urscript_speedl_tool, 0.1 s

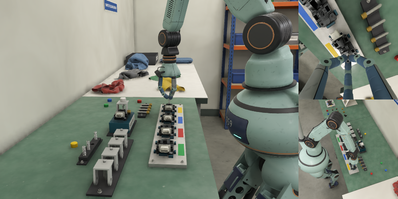R 85 295 1110, 0 100 0, -40 0 91, 4, tips 0 -11 146, 9 5 146, -8 5 146. Base. Camera 364, 0 27 96, 100 2 0

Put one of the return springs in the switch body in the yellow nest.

speedl(in_tool([-0.002, 0.006, 0.012, 0.03, -0.02, 0.00]), a=5)
rq_move(255)
set_thumb([0.000, 0.000, 0.000])
set_index([0.000, 0.000, 0.000])
set_middle([0.000, 0.000, 0.000])
set_base([0.000, 0.000, 0.00])
